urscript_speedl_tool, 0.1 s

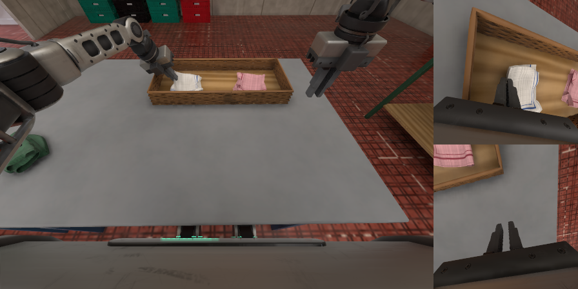R 253 231 322, 0 100 1, 100 0 1, 13. L -178 341 568, 35 87 36, 94 -34 -10, 2. Base. Head 0 56. Camera 1174, 0 83 56, 100 0 0

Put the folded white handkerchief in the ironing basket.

speedl(in_tool([0.000, 0.000, 0.000, 0.00, 0.00, 0.00]), a=5) # right
rq_move(225) # right
speedl(in_tool([0.008, -0.006, -0.101, 0.01, -0.07, -0.04]), a=5) # left
rq_move(225) # left
set_base([0.000, 0.000, 0.00])
set_head([0.00, 0.00])
